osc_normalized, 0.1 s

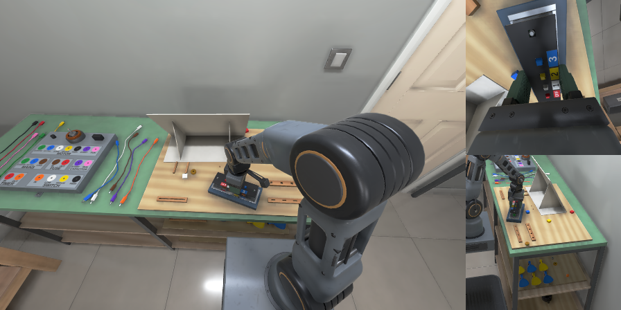R 356 164 84, 0 0 -100, -94 33 0, 51. Base. Head 2 50. Camera 17 169 661, 64 2 -77, 4 -100 0

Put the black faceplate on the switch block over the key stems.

[-0.003, 0.002, -0.020, 0.000, 0.000, 0.000, 0.13, 0.000, 0.000, 0.000, 0.000, 0.000]
